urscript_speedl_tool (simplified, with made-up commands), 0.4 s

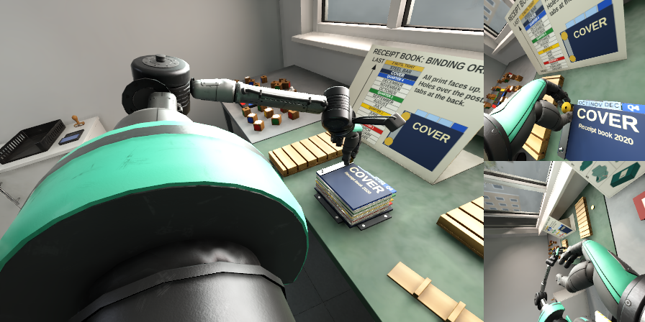R 360 111 -103, -55 -25 80, 56 60 57, 19, tips 15 30 124, 24 64 125, 6 64 125, -10 40 66, -22 39 59. L 217 409 488, -2 100 0, -58 -1 -82, 16, tips 17 -32 123, 24 -64 125, 6 -63 125, -10 -41 58, -21 -40 53. Base. Head 73 34. Camera 1247, -11 60 79, 98 19 0

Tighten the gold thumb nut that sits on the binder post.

right: speedl(in_tool([0.000, 0.000, 0.000, 0.00, 0.00, 0.00]), a=5)
right: rq_move(205)
right: set_thumb([0.000, 0.000, 0.000])
right: set_index([0.000, 0.000, 0.000])
right: set_middle([0.000, 0.000, 0.000])
right: set_ring([0.000, 0.000, 0.000])
right: set_little([0.000, 0.000, 0.000])
left: speedl(in_tool([-0.010, -0.002, 0.000, 0.02, 0.00, 1.36]), a=5)
left: rq_move(251)
left: set_thumb([-0.003, 0.006, 0.002])
left: set_index([0.000, -0.003, 0.000])
left: set_middle([0.000, 0.000, 0.000])
left: set_ring([-0.002, -0.002, -0.001])
left: set_little([-0.001, -0.002, -0.003])
set_base([0.000, 0.000, 0.000])
set_head([0.00, 0.00])
